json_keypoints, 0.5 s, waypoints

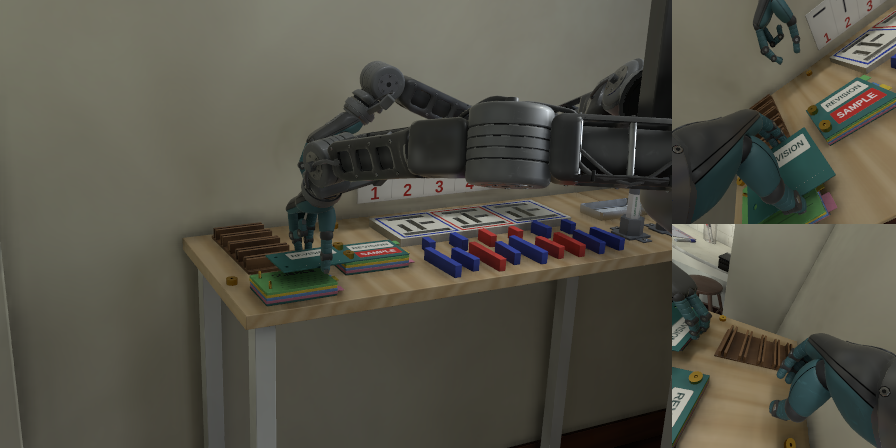R 578 -394 120, 1 12 -99, 99 10 2, 33, tips 15 23 125, 24 70 126, 7 71 125, -10 40 66. L 598 -151 55, 1 -3 -100, -40 91 -3, 80, tips 15 0 125, 24 -95 126, 6 -95 125, -10 -42 56. Base. Camera 578 1203 541, -1 -95 -30, -100 1 2
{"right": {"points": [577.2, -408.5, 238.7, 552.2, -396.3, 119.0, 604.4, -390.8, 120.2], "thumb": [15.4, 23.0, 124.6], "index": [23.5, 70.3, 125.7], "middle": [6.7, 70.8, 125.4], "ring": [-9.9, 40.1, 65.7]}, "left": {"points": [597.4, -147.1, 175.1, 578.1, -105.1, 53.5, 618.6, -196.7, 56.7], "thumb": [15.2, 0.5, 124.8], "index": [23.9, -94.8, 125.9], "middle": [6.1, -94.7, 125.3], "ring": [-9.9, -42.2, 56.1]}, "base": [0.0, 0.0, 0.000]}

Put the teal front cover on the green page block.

{"right": {"points": [559.1, -423.7, 216.7, 546.5, -443.4, 96.0, 594.9, -422.1, 99.1], "thumb": [15.4, 22.8, 124.5], "index": [23.6, 70.6, 125.7], "middle": [6.7, 71.1, 125.4], "ring": [-9.9, 39.9, 65.7]}, "left": {"points": [597.3, -147.2, 175.1, 581.1, -111.8, 53.8, 615.6, -189.9, 56.6], "thumb": [15.2, -13.5, 125.8], "index": [22.9, -87.2, 126.6], "middle": [6.0, -87.2, 125.2], "ring": [-9.9, -43.2, 56.1]}, "base": [-0.1, 0.2, 0.000]}
